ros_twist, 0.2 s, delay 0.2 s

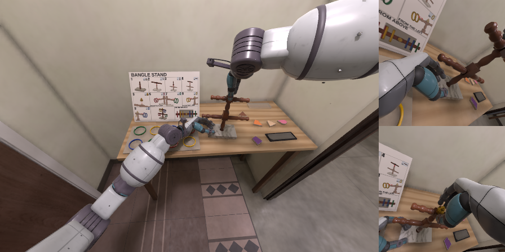R 760 -149 261, 15 -5 -99, 93 -32 16, 30, tips 20 32 153, 33 83 155, 9 82 154. L 739 -82 48, 1 -94 -33, -99 -5 12, 30, tips 22 -33 153, 34 -83 155, 9 -83 154. Base. Camera 229 6 554, 72 5 -70, 7 -100 0

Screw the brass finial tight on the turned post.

right_twist: {linear: {x: 0.003, y: -0.002, z: -0.001}, angular: {x: -0.01, y: -0.02, z: 0.61}}
right_gripper: {position: 0.029}
right_thumb: {thumb_x: 0.000, thumb_y: 0.000, thumb_z: 0.000}
right_index: {index_x: 0.000, index_y: 0.000, index_z: 0.000}
right_middle: {middle_x: 0.000, middle_y: 0.000, middle_z: 0.000}
left_twist: {linear: {x: 0.000, y: 0.000, z: 0.000}, angular: {x: 0.00, y: 0.00, z: 0.00}}
left_gripper: {position: 0.031}
left_thumb: {thumb_x: 0.000, thumb_y: 0.000, thumb_z: 0.000}
left_index: {index_x: 0.000, index_y: 0.000, index_z: 0.000}
left_middle: {middle_x: -0.002, middle_y: -0.001, middle_z: 0.007}
cmd_vel: {linear: {x: 0.000, y: 0.000}, angular: {z: 0.00}}
